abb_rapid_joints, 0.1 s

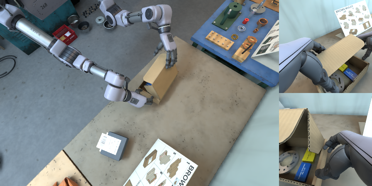R joints 43 -8 56 23 -60 17, 718 -76 87, -1 63 -78, 100 -6 -7, 61, tips 16 9 124, 24 85 125, 5 84 125, -11 40 66, -27 37 60. L joints 45 -5 76 26 -80 -4, 694 110 194, 0 -41 -91, -94 30 -14, 96, tips 15 12 123, 26 -106 124, 5 -107 125, -16 -106 122, -40 -102 103. Torso joints 445. Base. Camera 866 -289 802, -24 26 -93, 81 58 -5
T_ROB_R: MoveAbsJ [43.5,-7.9,56.4,22.7,-60.2,17.5], vmax, fine, tool0;
T_ROB_R: g_MoveTo 60.9;
T_ROB_R: Set_thumb [16.1,8.6,124.2];
T_ROB_R: Set_index [23.9,84.7,125.2];
T_ROB_R: Set_middle [5.0,84.3,125.1];
T_ROB_R: Set_ring [-11.3,40.2,66.3];
T_ROB_R: Set_little [-27.0,37.4,59.7];
T_ROB_L: MoveAbsJ [44.6,-5.4,76.5,25.7,-80.5,-4.0], vmax, fine, tool0;
T_ROB_L: g_MoveTo 96.0;
T_ROB_L: Set_thumb [14.9,12.4,122.9];
T_ROB_L: Set_index [26.0,-106.3,124.1];
T_ROB_L: Set_middle [5.0,-106.7,125.4];
T_ROB_L: Set_ring [-16.1,-106.4,122.0];
T_ROB_L: Set_little [-39.7,-101.7,103.3];
Set_torso [445.3];
Set_base [0.0,0.0,0.0];

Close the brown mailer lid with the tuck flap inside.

T_ROB_R: MoveAbsJ [43.2,-8.1,56.4,22.5,-59.8,17.4], vmax, fine, tool0;
T_ROB_R: g_MoveTo 59.7;
T_ROB_R: Set_thumb [14.3,10.2,124.2];
T_ROB_R: Set_index [23.9,84.9,125.2];
T_ROB_R: Set_middle [5.0,83.5,125.3];
T_ROB_R: Set_ring [-11.4,40.2,66.4];
T_ROB_R: Set_little [-27.2,37.3,59.1];
T_ROB_L: MoveAbsJ [42.5,-5.4,78.8,25.8,-81.1,-3.8], vmax, fine, tool0;
T_ROB_L: Set_thumb [15.0,12.0,123.5];
T_ROB_L: Set_index [26.3,-105.9,124.5];
T_ROB_L: Set_ring [-16.3,-106.4,122.1];
T_ROB_L: Set_little [-39.3,-101.8,103.4];
Set_base [0.0,-0.1,0.0];
